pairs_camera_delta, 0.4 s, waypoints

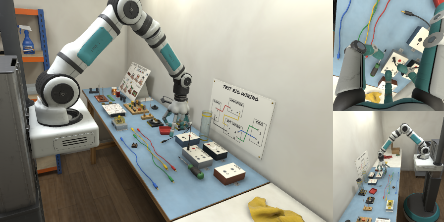R 51 81 1184, -9 91 40, 99 7 8, 44, tips 0 -30 132, 114 -37 128, 17 24 133, -18 25 132, -113 -36 129. Base. Camera 665, 7 -93 -36

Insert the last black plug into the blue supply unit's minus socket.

position x=-31 y=-6 z=+47 rotation rx=+1.1 ry=-29.3 rz=-12.3 grip=-1 thumb thumb_x=+0 thumb_y=+1 thumb_z=+0 index index_x=-1 index_y=+0 index_z=+1 middle middle_x=+0 middle_y=+0 middle_z=+0 ring ring_x=+0 ring_y=-1 ring_z=+0 little little_x=+0 little_y=+0 little_z=+0 | base forward=+0 left=+0 turn_left=+0.0
